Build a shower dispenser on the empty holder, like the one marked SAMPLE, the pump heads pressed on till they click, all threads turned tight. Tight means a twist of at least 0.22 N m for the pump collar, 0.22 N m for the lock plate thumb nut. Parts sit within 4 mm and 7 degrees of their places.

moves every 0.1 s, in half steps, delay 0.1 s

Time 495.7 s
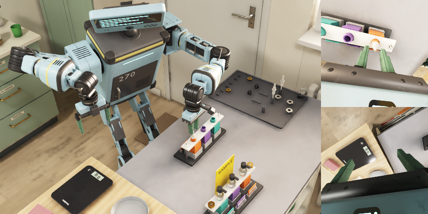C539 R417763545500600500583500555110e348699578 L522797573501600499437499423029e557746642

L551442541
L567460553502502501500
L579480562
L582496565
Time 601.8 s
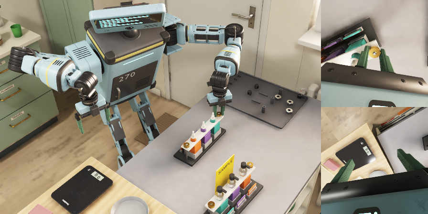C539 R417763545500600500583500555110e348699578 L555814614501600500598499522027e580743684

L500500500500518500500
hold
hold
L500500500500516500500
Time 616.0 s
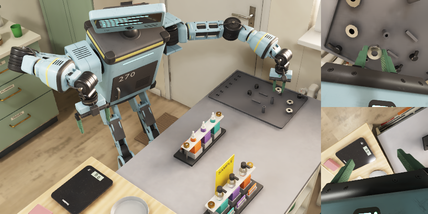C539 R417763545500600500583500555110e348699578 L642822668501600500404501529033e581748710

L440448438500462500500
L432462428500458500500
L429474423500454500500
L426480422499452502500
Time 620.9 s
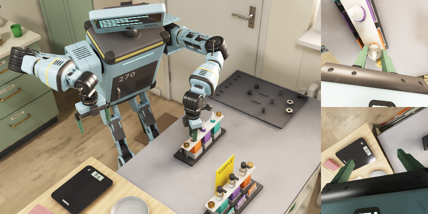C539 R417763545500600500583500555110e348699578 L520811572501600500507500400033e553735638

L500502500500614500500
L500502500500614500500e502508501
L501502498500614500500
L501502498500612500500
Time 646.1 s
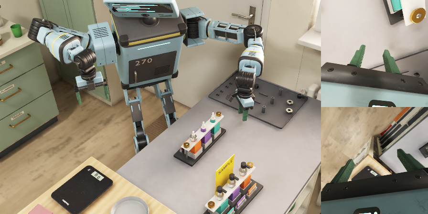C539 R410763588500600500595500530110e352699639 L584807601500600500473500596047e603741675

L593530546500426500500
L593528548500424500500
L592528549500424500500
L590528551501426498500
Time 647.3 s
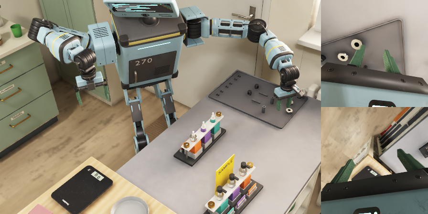C539 R410763588500600500595500530110e352699639 L644826637499600501410500457047e613748703

L535512526501470498500
L523506516500480500500
L514504510500488500500
L509502506501494498500
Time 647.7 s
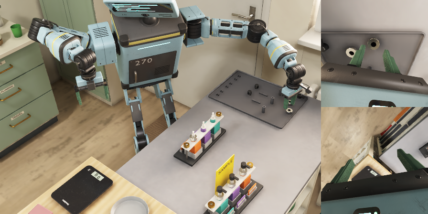C539 R410763588500600500595500530110e352699639 L651829642499600501421500439047e613749704

L505502503501496498500
L503502503
hold
L500500500
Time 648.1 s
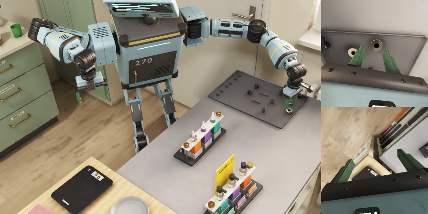C539 R410763588500600500595500530110e352699639 L652829643500600501423501437047e613749704

hold
L500500500500498500500
L499508498500492500500
L498518493500484500500
L498530493500478500500
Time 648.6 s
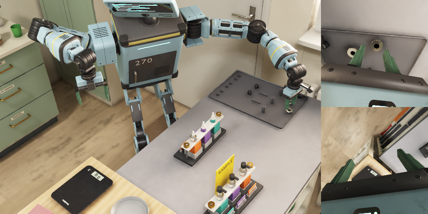C539 R410763588500600500595500530110e352699639 L652831642500600501427501432047e612750703

L498538493500478500500
L497534495498486499500
L499524498
L499512502500500500500
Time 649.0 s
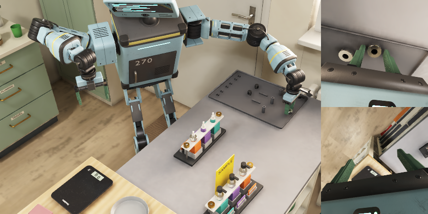C539 R410763588500600500595500530110e352699639 L652838641500600500434500424047e612753700

L500504500
hold
L500500500500500500460
L500500500500500500460
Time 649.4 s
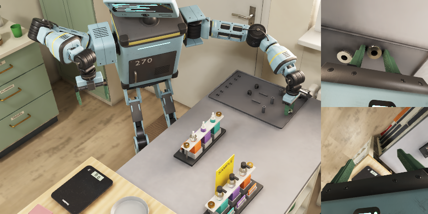C539 R410763588500600500595500530110e352699639 L652838641500600501434500425047e612753700

L500500500500500500460
L500500500500500500467
hold
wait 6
L500488500
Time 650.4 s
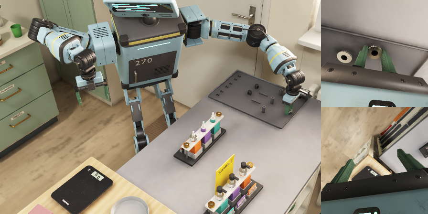C539 R410763588500600500595500530110e352699639 L652838641500600501434500425033e612754700

L498472499
L486452490500496500500
L468442479500490500500
L449442466500486500500
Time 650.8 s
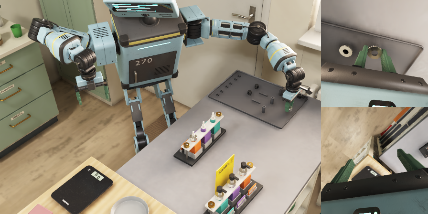C539 R410763589500600500595500530110e352699639 L650831640500600500436500423033e612751702

L431450455500482500500e501474496
L421460448500478500500e499474481
L415466444499476502500e496482476
L412470443499476502500
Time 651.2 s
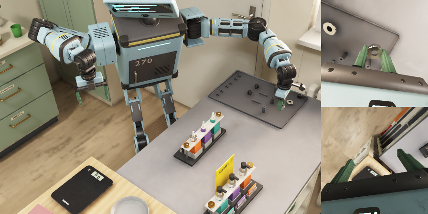C539 R410762588500600500595500530110e352699639 L632820628501600500450500413033e612745700

L411474445502476501500
L411472445500476500500
L409472447500476500500
L408474451500476500500
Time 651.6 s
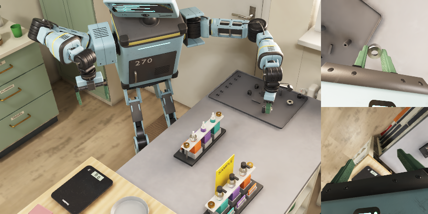C539 R410763588500600500595500530110e352699639 L612814617501600500467501406033e610742692

L408474451499474502500e483482454
L407474452499474502500e480478451
L407472454500476500500
L404472458500476500500
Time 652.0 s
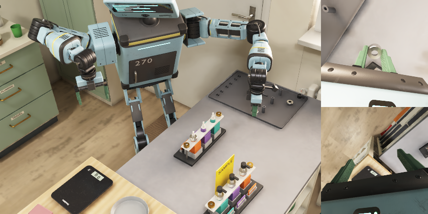C539 R410763588500600500595500530110e352699639 L592808606501600500485500401033e606738681

L403472460499476502500
L402472464499476502500
L404474466500476500500
L401474467500476500500e460476448
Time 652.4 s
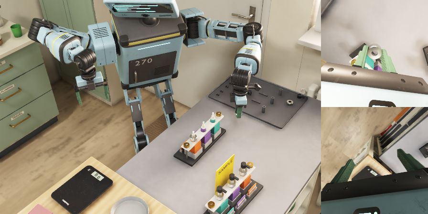C539 R410763588500600500595500530110e352699639 L571802598501600500503500400033e599736669

L400474471500476500500
L400472471500474500500
L400476471499476502500
L406482473499478502500
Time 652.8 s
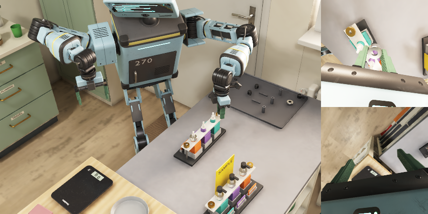C539 R410763588500600500595500530110e352699639 L549796592501600500522500402033e588731657

L415490477500480500500
L436498483500484500500
L456506488500490500500
L475512491498494501500
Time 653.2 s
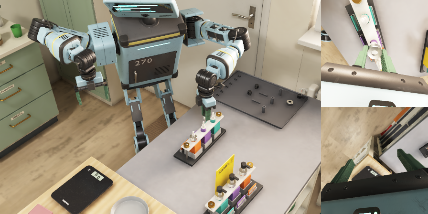C539 R410763588500600500595500530110e352699639 L534795588501600500534500406033e579731649

L489514495
L496510499500498500500
L500506500
hold
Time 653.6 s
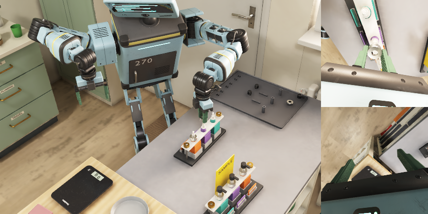C539 R410763588500600500595500530110e352699639 L532798587501600499536499407033e578732648

hold
L500500500
hold
L500502500
L501512502
L503524503
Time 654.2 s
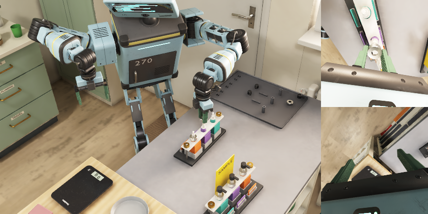C539 R410763588500600500595500530110e352699639 L533798587501600499535499406033e578732648

L503538503
L502544501
L500538500
L499528498
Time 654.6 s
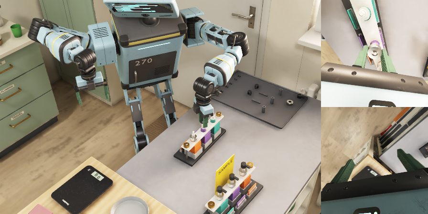C539 R410763588500600500595500530110e352699639 L533807588501600500535499407033e578737648

L499520498
L498514499
L500508500
hold
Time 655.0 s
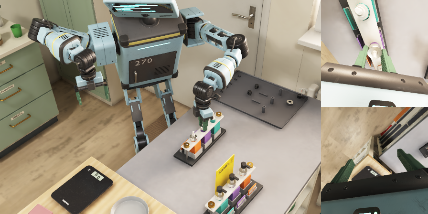C539 R410763588500600500595500530110e352699639 L533810587501600499535499406033e578738647

hold
L499502502500526500500
L499504502500556500500e500498500
L499504502500582500500
